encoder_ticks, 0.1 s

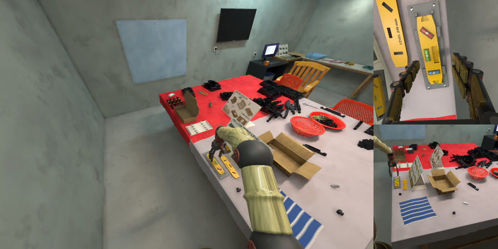R joints -28 41 24 65 0 51 -23, 660 342 121, -1 -1 -100, -78 63 0, 68. Torso joints 225. Base. Camera 52 241 974, 64 39 -66, 52 -85 0
1724,2515,2316,2783,2046,2630,1790,68,225,0,0,2048

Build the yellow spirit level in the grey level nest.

1725,2512,2317,2786,2047,2629,1790,68,225,-2,-6,2047
